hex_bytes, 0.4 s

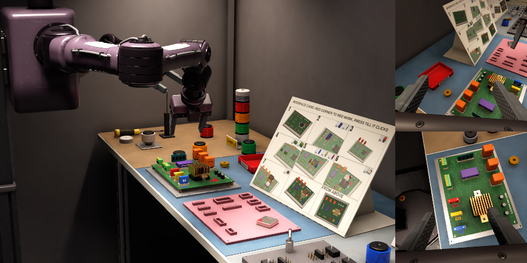R -32 449 1695, -14 83 54, 97 0 26, 75. L -84 372 1962, 77 41 -49, -57 11 -81, 90. Base. Camera 643, 0 26 97, 100 0 0

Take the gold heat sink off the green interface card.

49DA958818D28C46FA6FF71DA39C325E6633922412800800800
